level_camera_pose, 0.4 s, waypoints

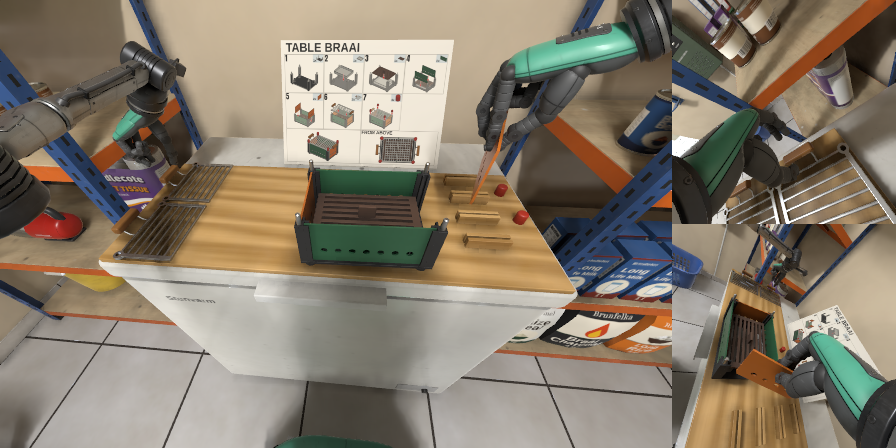R 214 171 320, -12 99 8, -85 -14 50, 0, tips 15 40 123, 24 50 126, 6 51 125, -10 42 56, -22 42 51. L -427 324 535, 4 100 -1, 99 -4 -9, 48, tips 15 -15 124, 24 -78 125, 7 -78 125, -10 -40 66, -21 -39 59. Base. Head 5 36. Camera 400, -1 72 69, 100 2 0
R553543330488599508415486550000t500500500i500500500m500500500r500500500l500500500 L393581384504600499599496491048t500500500i500500500m500500500r500500500l500500500 B500500500 E500500

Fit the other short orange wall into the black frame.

R542542332486599502402486510000t510551458i489468480m497473479r500500501l501499501
